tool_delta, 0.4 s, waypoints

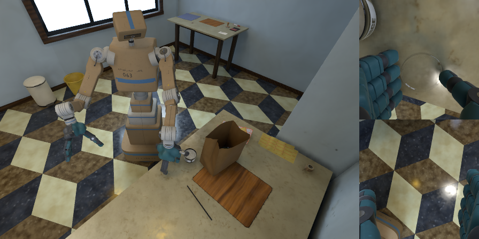R -565 925 650, 24 89 -39, -90 6 -43, 156, tips 0 -96 181, 43 93 184, 14 93 184, -14 93 184, -43 93 184. L -42 943 563, -2 100 -6, -30 -6 -95, 71, tips 0 51 180, 43 -46 183, 14 -46 183, -14 -46 183, -43 -46 183. Camera 972, 2 71 71, 100 -3 0

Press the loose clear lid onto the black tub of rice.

R500500500500500500500 L500500502500501499490t500492500i500503500m500503500r500503500l500503500
